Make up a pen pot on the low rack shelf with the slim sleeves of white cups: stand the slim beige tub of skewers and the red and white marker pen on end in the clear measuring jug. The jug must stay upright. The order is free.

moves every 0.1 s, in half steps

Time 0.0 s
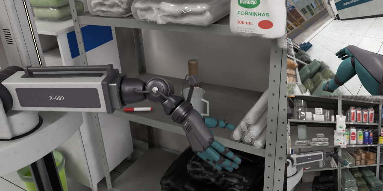C526 R541629430585552508492529405093t515490622i521603619m504605623r487605619l472601598e474598459

R500500497
Rm500499500
Ri498500500m500485501r500493502l500498501
Ri496500500m500461494r500464501l501481507
Ri495500500m501442477r501441485l504457503
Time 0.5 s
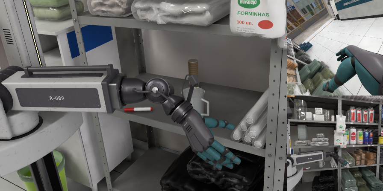C526 R541629430585552508492529405087t515490622i519603619m504580622r487585623l472592603e474598459

Rm502447465r503437465l509439482
Rm502468470r505459461l509450468
Ri499500500r503483470
Rm501497493r501497490l503491483
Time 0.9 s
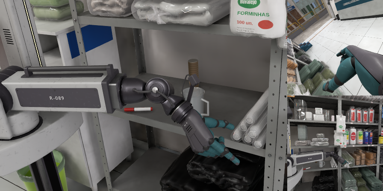C526 R541629430585552508492529405065t515490622i516603619m506537590r491533585l480535578e474598459

Rm500499497r500499493l502498494
R503500508497496503500t500504500i500497501l501499497
R509500525492492506500t500507500i500494502l501500498
R516500549483484509500t500510500i499491503
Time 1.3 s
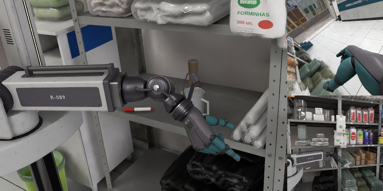C526 R542629434583555510495524403058t515495622i516599620m506536587r491532579l482532571e475598461

R522502569475478512500t500511500i499490503
R523502585469472514500t500505501i500496501m500500499
R522502597465468516500t500501500m501500500
R521502604462468516500t500501500i500499500m501500500
